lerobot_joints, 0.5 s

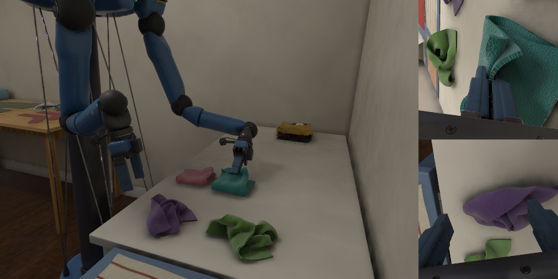R joints 26 -21 136 6 -103 -41, 324 -307 934, 24 0 -97, -28 96 -7, 94. L joints 2 17 65 58 -87 -8, 528 42 860, 0 -84 -54, 0 54 -84, 8. Torso joints 736. Base. Camera 798 -964 1287, -34 90 -28, 93 36 2
{"right_j1.pos": 25.6, "right_j2.pos": -20.6, "right_j3.pos": 136.1, "right_j4.pos": 6.1, "right_j5.pos": -102.6, "right_j6.pos": -40.7, "right_grip.pos": 100, "left_j1.pos": 1.8, "left_j2.pos": 16.7, "left_j3.pos": 64.8, "left_j4.pos": 57.5, "left_j5.pos": -87.1, "left_j6.pos": -8.2, "left_grip.pos": 8, "t1.pos": 736.0, "forward.pos": 0.0, "left.pos": 0.0, "turn_left.pos": 0.0}

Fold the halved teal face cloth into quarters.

{"right_j1.pos": 25.7, "right_j2.pos": -20.6, "right_j3.pos": 136.1, "right_j4.pos": 6.1, "right_j5.pos": -102.5, "right_j6.pos": -40.8, "right_grip.pos": 100, "left_j1.pos": 4.7, "left_j2.pos": 17.7, "left_j3.pos": 60.2, "left_j4.pos": 59.8, "left_j5.pos": -88.0, "left_j6.pos": -13.0, "left_grip.pos": 27, "t1.pos": 736.0, "forward.pos": 0.1, "left.pos": 0.0, "turn_left.pos": 0.0}
